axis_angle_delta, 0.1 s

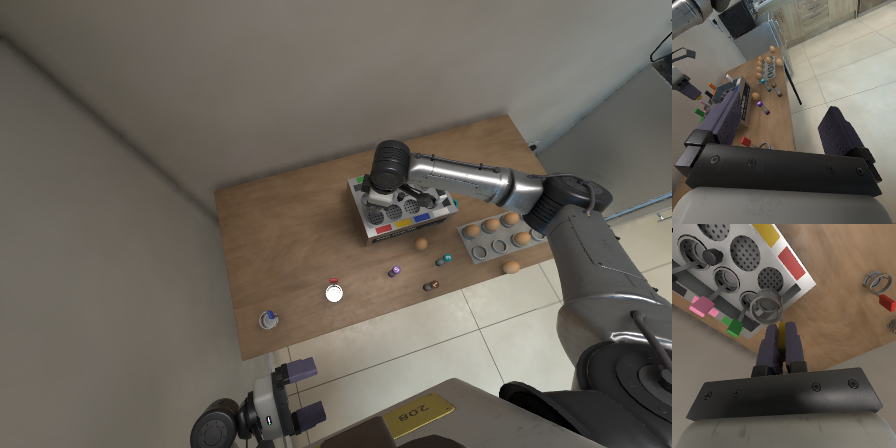R 452 -232 256, 0 0 -100, -81 59 0, 8. L 111 65 311, -8 -98 -18, -82 16 -54, 94. Base. Camera 211 -20 901, 32 -12 -94, -36 -93 0

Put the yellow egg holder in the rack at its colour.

right position: -0.9 -4.4 -0.6; rotation: -0.01 0.00 1.00 21.6; gripper: 0.0
left position: 0.0 0.0 0.0
